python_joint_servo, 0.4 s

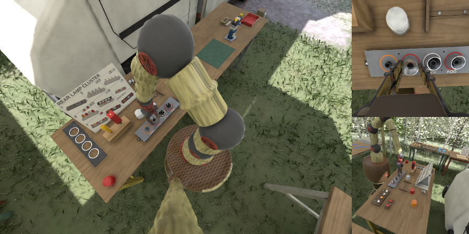R joints -12 -1 42 118 0 21 -1, 385 79 71, 0 0 -100, 23 -97 0, 47. Torso joints 268. Base. Camera 22 157 895, 31 -24 -92, -60 -80 0
arm.servo_j([-0.218, -0.013, 0.737, 2.057, -0.006, 0.361, -0.009])
arm.gripper.move(0.047)
torso.move(0.268)
base.move(0.000, 0.000, 0.000)

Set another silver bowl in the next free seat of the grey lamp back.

arm.servo_j([-0.215, 0.011, 0.755, 2.044, -0.007, 0.332, -0.011])
arm.gripper.move(0.045)
